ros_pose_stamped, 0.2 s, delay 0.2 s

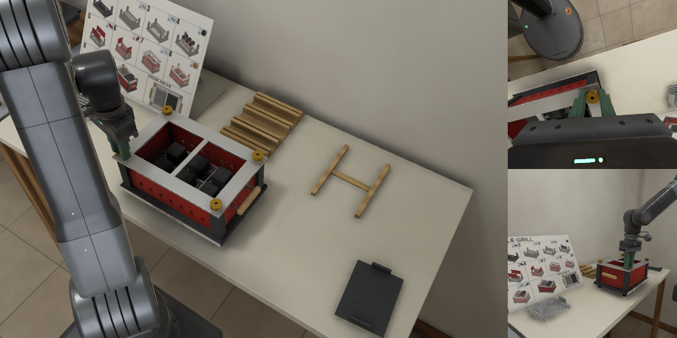R 348 283 156, 0 1 -100, 19 98 1, 25. Base. Camera -95 -343 984, 53 33 -78, 55 -84 2
pose: {position: {x: 0.3477, y: 0.2832, z: 0.1563}, orientation: {x: 0.097, y: 0.995, z: 0.003, w: 0.000}}
gripper: {position: 0.0245}
base: {forward: 0.0000, left: 0.0000, turn_left: 0.000}

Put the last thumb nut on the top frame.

pose: {position: {x: 0.3482, y: 0.2823, z: 0.1557}, orientation: {x: 0.501, y: 0.865, z: 0.002, w: 0.001}}
gripper: {position: 0.0004}
base: {forward: 0.0001, left: 0.0001, turn_left: 0.000}
